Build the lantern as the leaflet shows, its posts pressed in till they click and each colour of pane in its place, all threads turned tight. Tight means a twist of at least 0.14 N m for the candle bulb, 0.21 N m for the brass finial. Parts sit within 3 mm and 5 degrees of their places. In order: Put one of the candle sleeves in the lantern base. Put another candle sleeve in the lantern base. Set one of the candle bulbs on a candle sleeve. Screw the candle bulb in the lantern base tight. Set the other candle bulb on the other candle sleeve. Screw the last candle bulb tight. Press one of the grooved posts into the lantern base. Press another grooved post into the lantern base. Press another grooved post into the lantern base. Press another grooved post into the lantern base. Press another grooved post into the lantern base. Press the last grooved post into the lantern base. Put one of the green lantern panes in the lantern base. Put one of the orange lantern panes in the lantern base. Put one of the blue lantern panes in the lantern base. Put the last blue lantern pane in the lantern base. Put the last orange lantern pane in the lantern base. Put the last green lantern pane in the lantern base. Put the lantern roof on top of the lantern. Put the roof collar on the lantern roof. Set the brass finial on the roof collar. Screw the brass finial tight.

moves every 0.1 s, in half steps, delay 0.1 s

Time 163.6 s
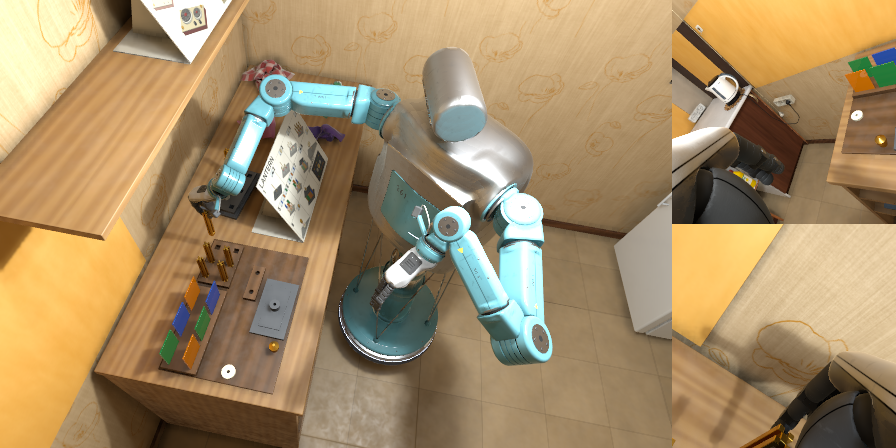C555 R416768449500600500410500543003t515533624i516559625m507544567e471696500 L549721364500600500577500564096t515512623i521394624m504394625e609705329

R468464550502538500500m500500497
R464466558502538500500
R462470564502538500500
R464474568502538500500
R470478568500538500500e500496500
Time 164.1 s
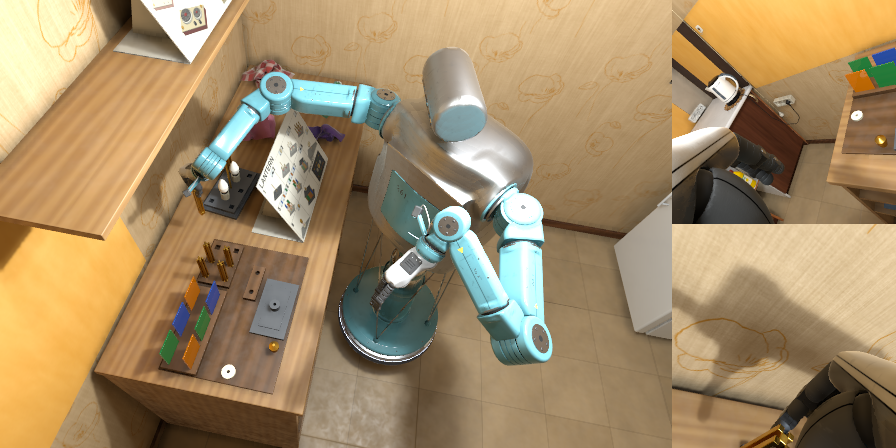C555 R407760464500600500430500571003t515533624i516559625m507544563e471694501 L549721364500600500577500564096t515512623i521394624m504394625e609705329

R478480570500538502500e500496506
R486484570502538502500e500498506
R494490572502538500500e502500512
R500494574502538500500e504498518
R510498574502538500500
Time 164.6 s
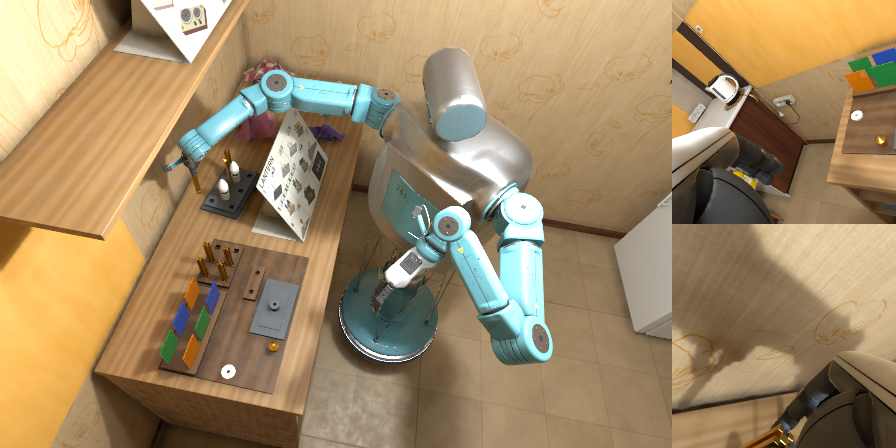C555 R403756482500600501458499591003t515533624i516559625m507544563e471694502 L549721364500600500577500564096t515512623i521394624m504394625e609705329

R518502574502538500500
R522508572502538500500
R524514568500538500500
R524524562500538500500
R522532554500538500500
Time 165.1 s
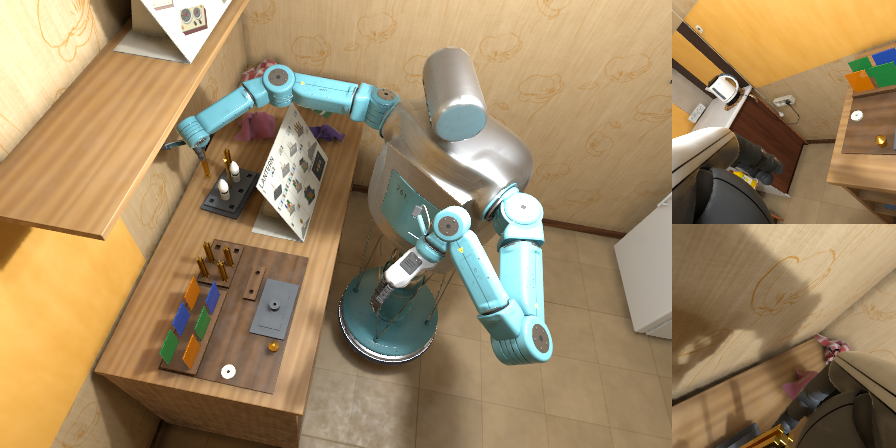C555 R408758501500600501491499600003t515533624i516559625m507544563e472695510 L549721364500600500577500564096t515512623i521394624m504394625e609705329

R518542544502538500500
R514552536502536498500
R510566528500534498500
R508574520500530500500
R504566512500518500500
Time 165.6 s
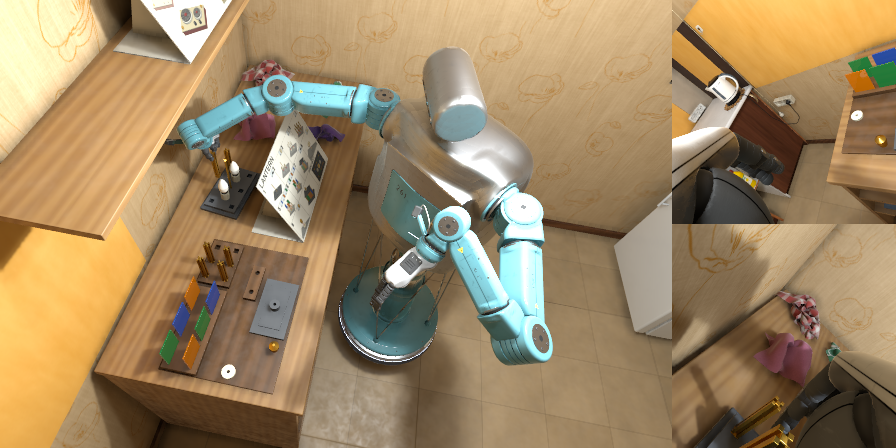C555 R412769511501600502521498598003t515533624i516559625m507544563e472702509 L549721364500600500577500564096t515512623i521394624m504394625e609705329

R502548504500508500500
R500524500
R500508500
hold
hold
